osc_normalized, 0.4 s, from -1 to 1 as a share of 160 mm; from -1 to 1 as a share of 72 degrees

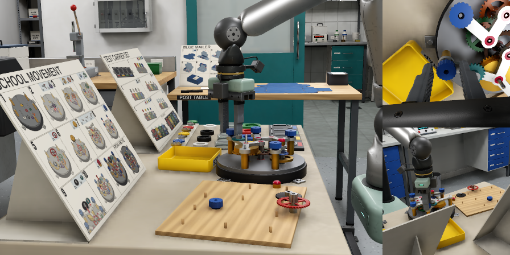R 463 147 91, 0 0 -100, -75 66 0, 34. Base. Camera 410 1383 337, 12 -97 -19, -99 -12 -2

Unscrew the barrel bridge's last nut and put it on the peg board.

[0.000, 0.000, 0.000, 0.000, 0.000, 0.257, 0.92, 0.000, 0.000, 0.000]
